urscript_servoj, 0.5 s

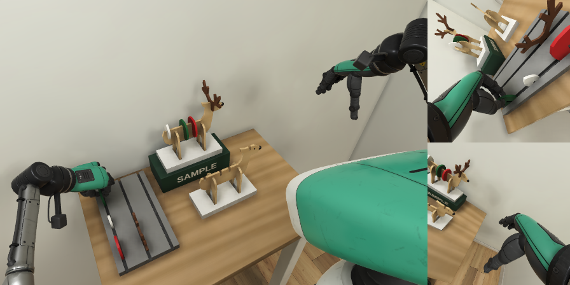R joints 95 60 -31 118 -101 115 -136, 453 -266 318, 0 0 -100, 100 0 0, 96, tips 15 -12 123, 21 106 124, 4 106 125, -13 107 122, -28 104 102. L joints 84 61 -63 73 114 -70 -89, 631 336 67, 37 -1 -93, -6 100 -3, 2, tips 15 -36 125, 24 -53 126, 6 -54 125, -10 -41 63, -22 -39 58. Torso joints 156. Base. Camera 51 272 730, 65 -32 -68, -43 -90 2
servoj([1.6621, 1.0548, -0.5326, 2.0556, -1.7694, 2.0017, -2.3802]) # right
rq_move(0) # right
set_thumb([0.015, -0.012, 0.123]) # right
set_index([0.021, 0.106, 0.124]) # right
set_middle([0.004, 0.106, 0.125]) # right
set_ring([-0.013, 0.107, 0.122]) # right
set_little([-0.028, 0.104, 0.102]) # right
servoj([1.4711, 1.0679, -1.1056, 1.2695, 1.9917, -1.2151, -1.5612]) # left
rq_move(249) # left
set_thumb([0.015, -0.036, 0.125]) # left
set_index([0.024, -0.053, 0.126]) # left
set_middle([0.006, -0.054, 0.125]) # left
set_ring([-0.010, -0.041, 0.063]) # left
set_little([-0.022, -0.039, 0.058]) # left
set_torso([0.156])
set_base([0.000, 0.000, 0.0000])

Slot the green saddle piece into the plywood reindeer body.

servoj([1.6572, 1.0582, -0.5316, 2.0582, -1.7689, 1.9985, -2.3802]) # right
servoj([1.5234, 1.0795, -1.1301, 1.3015, 1.9968, -1.2283, -1.5170]) # left
rq_move(254) # left
set_thumb([0.016, -0.046, 0.122]) # left
set_index([0.023, -0.047, 0.124]) # left
set_middle([0.006, -0.050, 0.124]) # left
set_ring([-0.010, -0.041, 0.059]) # left
set_little([-0.021, -0.039, 0.055]) # left
set_torso([0.157])
